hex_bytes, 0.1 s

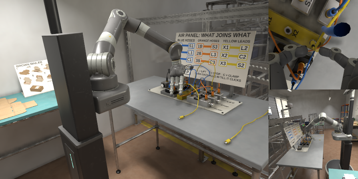R 279 450 1233, 13 99 -10, -46 -2 -89, 24, tips 0 -24 158, 30 123 158, 0 23 160, -30 120 161. Base. Camera 521, -3 32 95, 100 8 0

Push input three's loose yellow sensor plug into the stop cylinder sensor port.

7F181B74E800800800D2C800800800800800800800800800800800800800800800
